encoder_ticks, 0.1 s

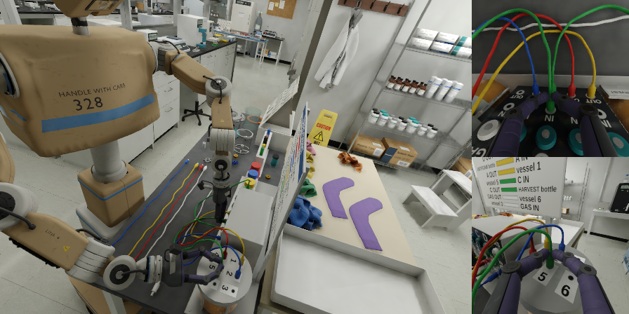R joints 47 15 -74 42 6 25 143, 607 -69 170, 66 73 -15, 74 -67 0, 2, tips 0 -9 146, 0 9 146. L joints 82 4 -114 58 -55 -2 76, 493 113 98, 20 -8 -98, -30 94 -14, 2, tips 0 9 146, 0 -9 147. Torso joints 620. Base. Camera 749 -362 752, -38 73 -57, 82 54 16
2578,2221,1208,2531,2118,2338,3675,2,0,-9,146,0,9,146,2975,2088,756,2707,1426,2025,2909,2,0,9,146,0,-9,147,620,0,0,2048

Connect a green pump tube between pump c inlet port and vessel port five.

2575,2190,1208,2461,2113,2369,3670,0,0,-4,144,0,1,143,2975,2076,747,2653,1433,2049,2883,0,0,3,144,0,-1,143,620,0,0,2048
